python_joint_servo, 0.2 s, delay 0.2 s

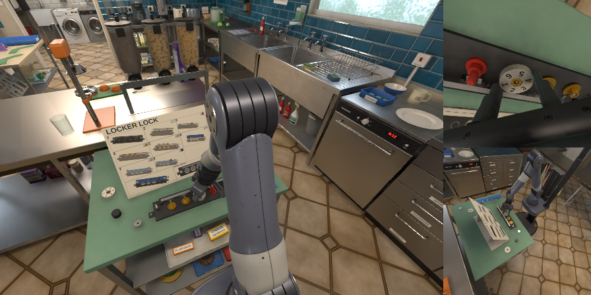R joints 5 34 110 28 26 -66, 466 9 36, 24 19 -95, -60 80 0, 50. Torso joints 521. Base. Camera 17 118 693, 67 -31 -67, -42 -91 0
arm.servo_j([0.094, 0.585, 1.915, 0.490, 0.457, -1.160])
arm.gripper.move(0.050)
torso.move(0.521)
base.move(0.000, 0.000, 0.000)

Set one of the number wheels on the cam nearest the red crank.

arm.servo_j([0.094, 0.575, 1.914, 0.479, 0.468, -1.147])
arm.gripper.move(0.065)
